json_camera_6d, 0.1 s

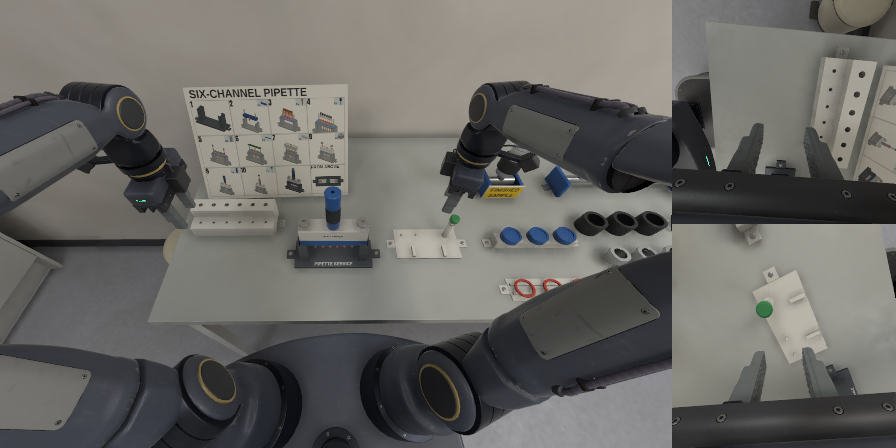R 252 -54 596, 0 57 82, -33 77 -54, 38. L -305 -22 539, 0 57 82, -1 -82 57, 42. Base. Head -6 55. Camera 1408, 0 -57 -82
{"right": {"position": [0.252, -0.054, 0.596], "rotation": [0.942, 0.277, -0.188, -0.334, 0.773, -0.539], "gripper": 0.038}, "left": {"position": [-0.305, -0.022, 0.539], "rotation": [-1.000, 0.008, -0.001, -0.007, -0.823, 0.569], "gripper": 0.042}, "base": [0.000, 0.000, 0.000], "head": [-0.098, 0.966]}

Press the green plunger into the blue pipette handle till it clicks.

{"right": {"position": [0.285, -0.045, 0.618], "rotation": [0.999, 0.042, -0.029, -0.051, 0.822, -0.567], "gripper": 0.038}, "left": {"position": [-0.305, -0.022, 0.539], "rotation": [-1.000, 0.008, -0.001, -0.007, -0.822, 0.569], "gripper": 0.043}, "base": [0.000, 0.000, 0.000], "head": [-0.097, 0.966]}
